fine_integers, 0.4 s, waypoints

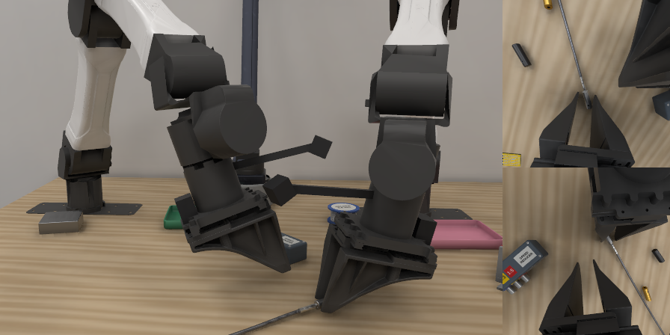R 373 57 888, 5 33 -94, 96 23 13, 24. L 415 107 863, 1 -22 -97, -99 -14 2, 26. Camera 920 43 1119, -98 -4 -21, -4 100 0
37253,5652,88810,-17943,-23339,-4405,2353,41510,10685,86346,22445,-19463,2358,2589

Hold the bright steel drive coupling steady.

37252,5648,88810,-17952,-23332,-4431,2353,41816,10595,86329,22414,-19504,2613,439
